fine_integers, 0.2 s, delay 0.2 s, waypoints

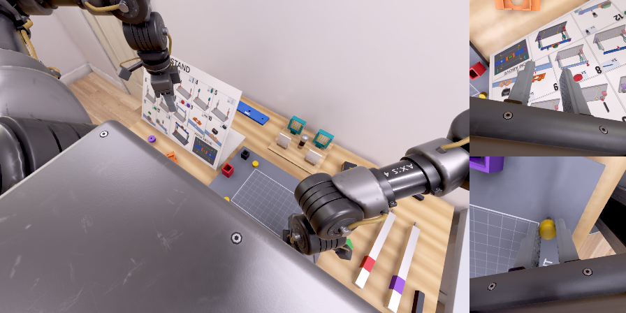R 252 -45 36, 0 0 -100, -87 -49 0, 21. L 356 467 195, 0 0 -100, 65 76 0, 34. Base. Camera 105 40 632, 41 30 -86, 59 -81 0
25242,-4467,3637,27078,-15858,52,2063,35573,46685,19465,-10889,-29440,8,3384,0,0,0

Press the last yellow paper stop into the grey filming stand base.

25242,-4467,2437,27081,-15856,53,0,35558,46706,19457,-10885,-29433,-23,3384,0,0,0
